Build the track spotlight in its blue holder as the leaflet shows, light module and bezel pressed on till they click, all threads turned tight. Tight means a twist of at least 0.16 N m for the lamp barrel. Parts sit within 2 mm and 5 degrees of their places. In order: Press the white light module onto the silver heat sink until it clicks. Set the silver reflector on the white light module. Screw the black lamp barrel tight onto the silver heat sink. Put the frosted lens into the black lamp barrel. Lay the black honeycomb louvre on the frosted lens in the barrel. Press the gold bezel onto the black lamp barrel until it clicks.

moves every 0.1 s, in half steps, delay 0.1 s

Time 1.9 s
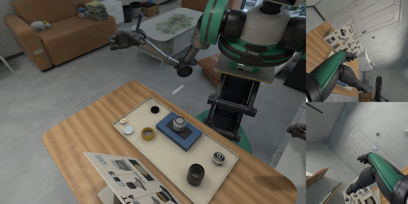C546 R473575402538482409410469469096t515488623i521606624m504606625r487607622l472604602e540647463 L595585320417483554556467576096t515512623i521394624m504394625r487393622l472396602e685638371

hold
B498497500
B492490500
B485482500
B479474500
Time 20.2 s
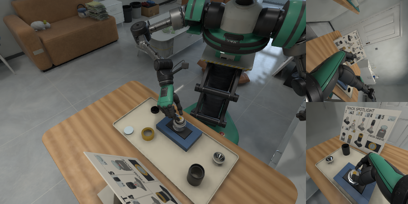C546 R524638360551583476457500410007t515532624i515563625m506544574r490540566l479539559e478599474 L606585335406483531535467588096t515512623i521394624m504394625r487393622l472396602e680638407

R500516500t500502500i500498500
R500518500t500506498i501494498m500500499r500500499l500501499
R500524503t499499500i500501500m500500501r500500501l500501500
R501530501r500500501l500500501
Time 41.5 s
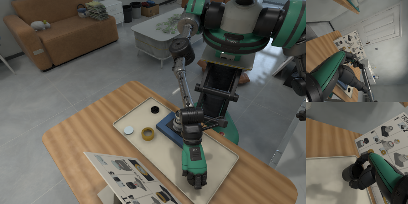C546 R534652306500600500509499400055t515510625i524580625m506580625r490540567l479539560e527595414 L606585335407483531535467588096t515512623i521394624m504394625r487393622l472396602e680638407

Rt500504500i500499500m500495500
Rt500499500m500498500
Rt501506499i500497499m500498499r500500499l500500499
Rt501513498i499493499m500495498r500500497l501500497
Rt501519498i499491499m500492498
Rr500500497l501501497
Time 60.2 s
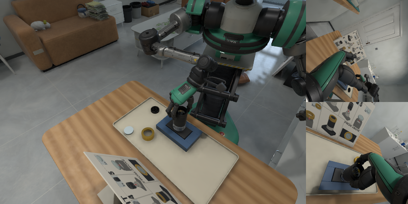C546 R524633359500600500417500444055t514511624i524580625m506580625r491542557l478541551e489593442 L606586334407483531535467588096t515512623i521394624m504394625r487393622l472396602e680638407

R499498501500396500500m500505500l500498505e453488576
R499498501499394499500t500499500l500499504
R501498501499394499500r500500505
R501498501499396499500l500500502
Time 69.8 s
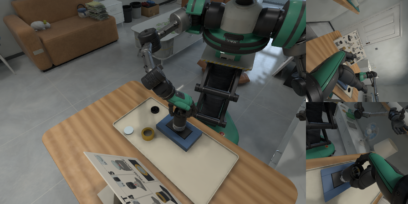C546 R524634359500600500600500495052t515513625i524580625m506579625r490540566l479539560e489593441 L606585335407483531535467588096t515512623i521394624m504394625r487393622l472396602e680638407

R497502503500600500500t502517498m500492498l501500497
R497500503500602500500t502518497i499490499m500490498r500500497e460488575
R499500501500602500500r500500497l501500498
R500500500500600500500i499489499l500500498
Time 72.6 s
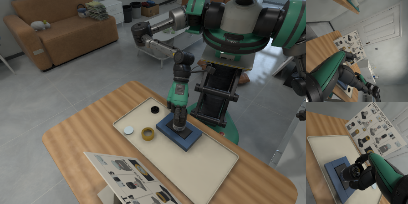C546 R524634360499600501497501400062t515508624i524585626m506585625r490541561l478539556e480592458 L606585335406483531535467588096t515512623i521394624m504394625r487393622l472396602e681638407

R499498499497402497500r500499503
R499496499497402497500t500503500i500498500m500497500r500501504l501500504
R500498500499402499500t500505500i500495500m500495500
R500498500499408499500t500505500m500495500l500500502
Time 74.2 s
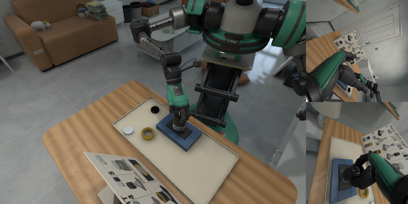C546 R524634360500600499515499401048t513515624i524578625m506578625r490540560l479539554e479590459 L606585335407483531535467588096t515512623i521394624m504394625r487393622l472396602e680638407

R499504499501504501500
Rt507530493i499486498l500501498
R497504500500504500500
R497504500501528501500i498486498r499501499
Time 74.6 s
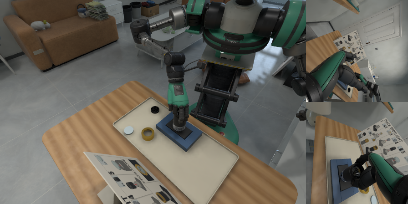C546 R524634360500600499512499401048t512515624i525578625m506578625r491541557l479540552e479590459 L606585335407483531535467588096t515512623i521394624m504394625r487393622l472396602e680638407

R500504500501548501500
R500504500500538500500t507530493r499501499l500501499
hold
hold
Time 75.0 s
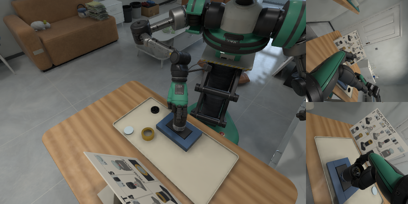C546 R524634360500600499488499401048t511515624i525578625m506578625r490542556l478541551e480591457 L606585335407483531535467588096t515512623i521394624m504394625r487393622l472396602e681638407

R499504499t510530493r500502499
R499504499501506501500
R499504499503526500500
R500504500503542500500
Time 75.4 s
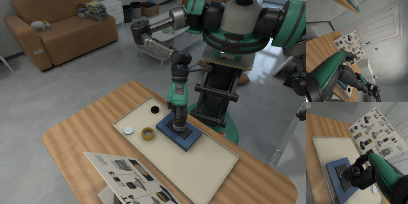C546 R524634360500600499485499401048t512515624i525578625m506578625r490543556l478541551e481591456 L606585335407483531535467588096t515512623i521394624m504394625r487393622l472396602e681638407

R500504500501532501500t510530493
hold
Rt516530493i496486497
hold
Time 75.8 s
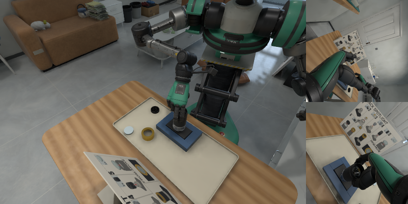C546 R524634360500600499469499405048t509515624i525578625m506578625r490543556l478541551e482592454 L606585335407483531535467588096t515512623i521394624m504394625r487393622l472396602e681638407

Rt513523496i497489498m499489497
Rt504508500i499496500m500496500
R499502499t499500500i501500500m500501500
Rt500499500i500501500
Rt501499500i500502500m500502500
Rt501499500i500503500m500503500
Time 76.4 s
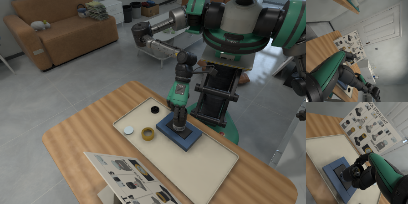C546 R524634360500600500468500405052t508513624i525579625m506579625r490543556l478541551e482592454 L606585335407483531535467588096t515512623i521394624m504394625r487393622l472396602e681638407

R500496500t501497500i500504500m500504500
R500478500t504491500i499509500m500509500r500498504l500500503e499486499
R499458501t505496500i499503500m500503500l500499503e497476497
R490444502t505494500i499506500m500506500r500498507l501498506
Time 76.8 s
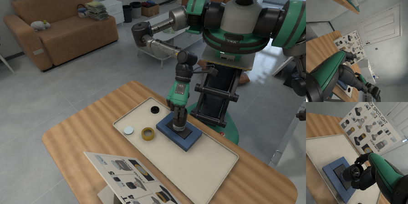C546 R524631359500600500468500405064t510507624i525586626m506586626r490542558l478541552e482589453 L605585335406483531535467588096t515512623i521394624m504394625r487393622l472396602e680638407

R476440502t503492500i499509500m500509500r500500504l500499503
R448442503t502487500i499514500m500515500r500500504
R425450504t501484499i500515499m500516500r500500502l500500502
R428460504r500500502
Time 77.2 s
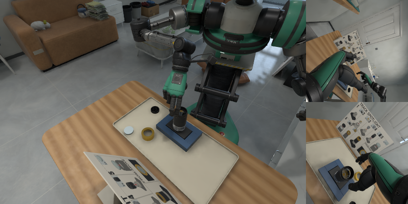C546 R516619360500600500467500405087t514496624i524598626m506598626r490541563l478540556e479585457 L606585335407483531535467588096t515512623i521394624m504394625r487393622l472396602e680638407

R446472505i500505499r500500502
R472486501l501500501
Rr500499501l501500501
R500498500r500499501
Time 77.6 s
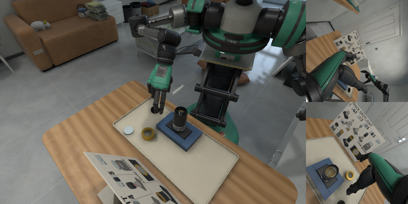C546 R507615360500600500467500405096t515488623i524606624m506606626r490541565l478540558e478584460 L605585335406483531535467588096t515512623i521394624m504394625r487393622l472396602e681638407

Rl500500501
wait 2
Ri499500500m500499500
Ri497500500m499483499
Ri494500500m498455486
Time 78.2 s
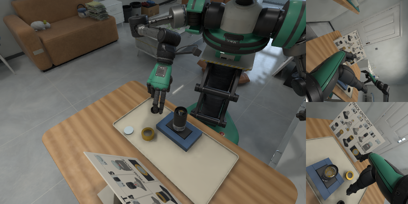C546 R507614360500600500467500405096t515487623i523606624m506605626r490540566l478540559e478584460 L606585335406483531535467588096t515512623i521394624m504394625r487393622l472396602e681638407

Ri493500499m499444462
Rm501460455
Rm501482468
Rm501496488
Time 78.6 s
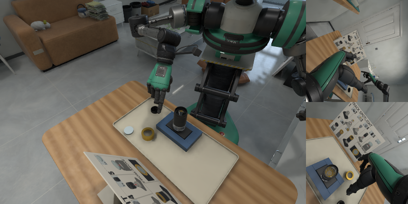C546 R507614360500600500467500405073t515488623i516605624m506546585r490540566l478540559e478584460 L606585335406483531535467588096t515512623i521394624m504394625r487393622l472396602e681638407

Ri499500500m500498493
Rm500500495
hold
hold
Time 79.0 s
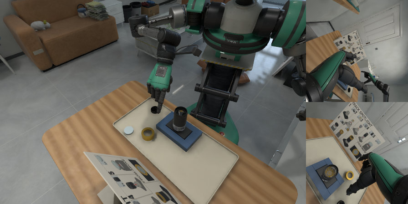C546 R507614360500600500467500405072t515487623i515606623m506544574r490540566l478540559e478584460 L606585335406483531535467588096t515512623i521394624m504394625r487393622l472396602e681638407

hold
hold
R489510500499492499500t500505501i500488502
R475522501500484497500t500511501i500482498
R458534504500476497500t500512501i500484495
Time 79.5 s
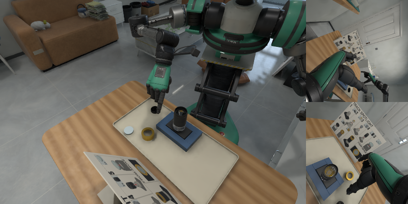C546 R504617360501600500473500404061t515493624i515594625m506544574r490540566l478540559e478585462 L606585335407483531535467588096t515512623i521394624m504394625r487393622l472396602e681638407

R449540504500468497500t500511500i500489490
R445544503500464497500t500511494
R443546502500464497500t500511488i500497494e496508521
R445546503500464497500t501511496i501495499m500500499r500500499
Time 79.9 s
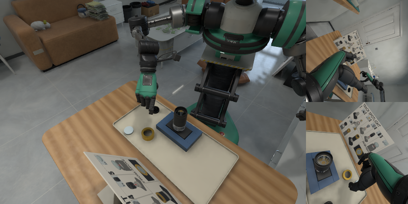C546 R493626361503600501498501400039t515509619i515582615m506544574r490540566l478540559e477587468 L606585335406483531535467588096t515512623i521394624m504394625r487393622l472396602e681638407

R444544505499464499500t500498501i500499498m501500500r500501500
R444546505499464499500t500500497r500501500
R445546503500464497500t500504496i500497499m500500499r500500499
R446548502500464497500t500514495i501490499m500500497r500500497l500500498
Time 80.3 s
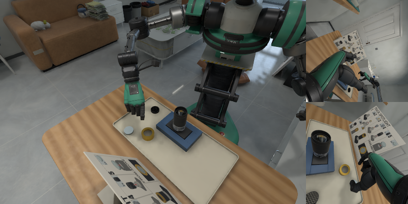C546 R481636362504600502525501403035t516512615i515580613m507544574r490541566l478540559e477591467 L606585335406483531535467588096t515512623i521394624m504394625r487393622l472396602e681638407

R446546502500464497500t499500498i500500499m499500500r500499500l500499500
R445546503499464499500t499496497i499505500r500500501
R448544503499464499500m500500502
R459536503499472499500
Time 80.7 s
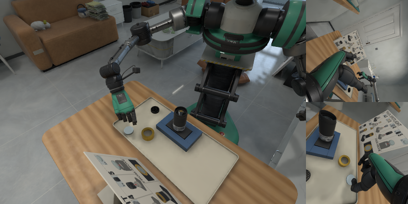C546 R469646362506600503549500413034t515513612i515581613m506544574r490540566l478539559e481595458 L605585335406483531535467588096t515512623i521394624m504394625r487393622l472396602e681638407

R472522501500482500500i500501500
R486510500501490501500
R496502502
hold
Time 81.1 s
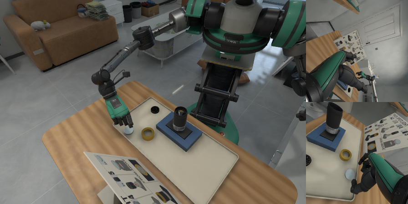C546 R466649362506600504557500418036t515512611i515582613m506544574r490540566l478539559e483596452 L606585335406483531535467588096t515512623i521394624m504394625r487393622l472396602e681638407

R499500501
R500502500
R500518497
R501538496
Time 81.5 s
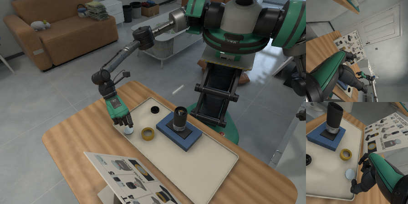C546 R466651362505600504557500418036t515512611i515582613m506544574r490540566l478539559e484596452 L606585335406483531535467588096t515512623i521394624m504394625r487393622l472396602e681638407

R501550496
R501552496
R501548496
R501542496
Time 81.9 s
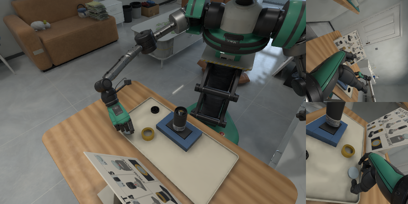C546 R466662361506600504557500418036t515512611i515582613m506544574r490540566l478539559e487600448 L605585335406483531535467588096t515512623i521394624m504394625r487393622l472396602e681638407

R501534499
R501526501
R501514501
hold
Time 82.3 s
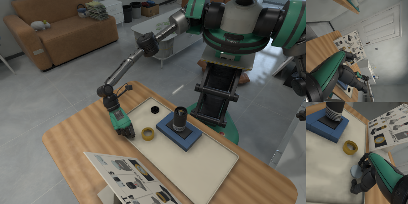C546 R466666361505600504557500418036t514512611i515582612m506544574r490540566l478539559e489602446 L606585335407483531535467588096t515512623i521394624m504394625r487393622l472396602e680638407

Rt501499501
hold
Rt502503497i501497496
Rt501505495i501495495
R501506501i501495496
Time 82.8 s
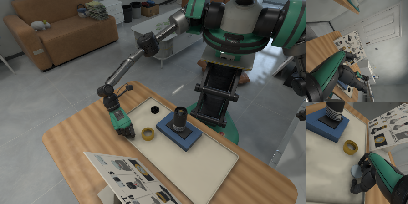C546 R466667361505600504557501418031t516515608i516579609m506544574r490540566l478539559e489602446 L606586335407483531535467588096t515512623i521394624m504394625r487393622l472396602e681638407

R500500500t501505498i501496499
Rt501505500i501495500
Rt500503500i500498500
Ri500497499
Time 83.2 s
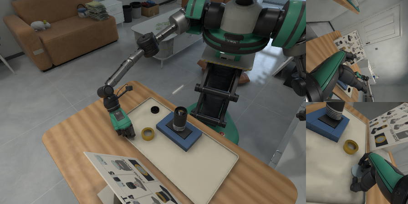C546 R466667361505600504557500418026t516519607i516575608m506544574r490540566l478539559e489603446 L606585335407483531535467588096t515512623i521394624m504394625r487393622l472396602e681638407

Rt500505499i501495498m500500497r500500497l501501498
Rt500507498i501492497l501501497
Rt501507498m500500497r500500497
Rt501508498i501492498m500500497r500500497l501500498
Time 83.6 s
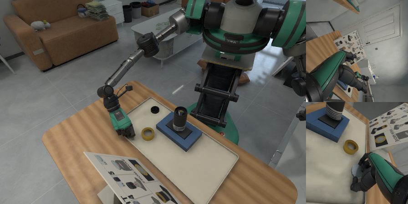C546 R466667361505600504557500418025t516519606i516575607m506544571r490540563l479540557e489603446 L606585335406483531535467588096t515512623i521394624m504394625r487393622l472396602e681638407

R500496500m500500497r500500497l501500498
R501484501m500500497l500500498
R504468501m500500497r500500497l500500498e486484515
R511458502e481480523
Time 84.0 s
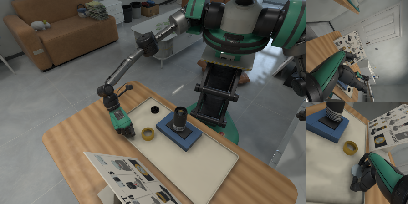C546 R466664361505600504557500418025t516520606i516575607m506544567r490540560l479540554e487601448 L605585335407483531535467588096t515512623i521394624m504394625r487393622l472396602e680638407

R526452502m500500497r500501497l500501498
R548446504
R565438506m500500497l500501498
R574434509
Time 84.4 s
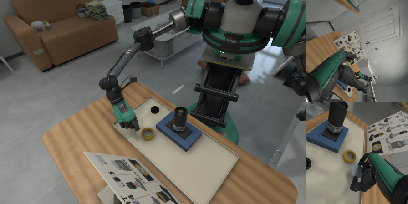C546 R476653362505600504557500418025t516520606i516575607m506544564r490541557l478541552e482598457 L605585335407483531535467588096t515512623i521394624m504394625r487393622l472396602e680638407

R577434506m500501498r499501499l500501499
R577432506
R577432506
R575434508r500502499e491474513
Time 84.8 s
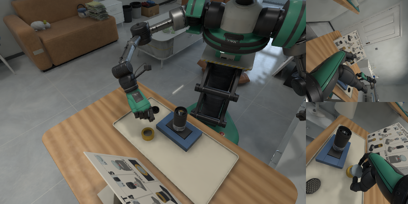C546 R492638363505600504557500418025t516520606i516575607m506545562r490542556l478542551e479594463 L606585335407483531535467588096t515512623i521394624m504394625r487393622l472396602e680638407

R570438508
R555450505
R538466503
R520484502
